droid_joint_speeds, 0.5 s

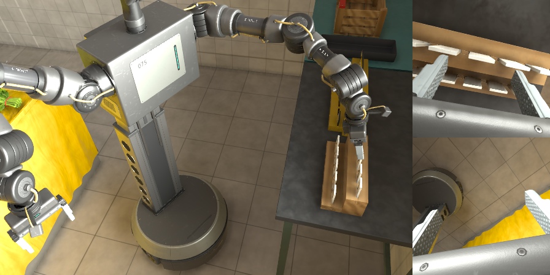R joints 0 138 -24 119 -45 31 121, 318 -567 346, 0 0 -100, 0 -100 0, 110. L joints 97 18 -117 47 -66 8 150, 738 325 191, 26 13 -96, 46 -89 1, 84. Torso joints 836. Base. Camera 965 -564 1154, -51 45 -74, 72 69 -8

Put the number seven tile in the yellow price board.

[0.00, 0.00, 0.00, 0.00, 0.00, 0.00, 0.00, 0.00, -0.04, 0.00, 0.01, -0.01, 0.03, -0.02, -0.02, 0.55, 0.000, 0.000, 0.000, 0.000]
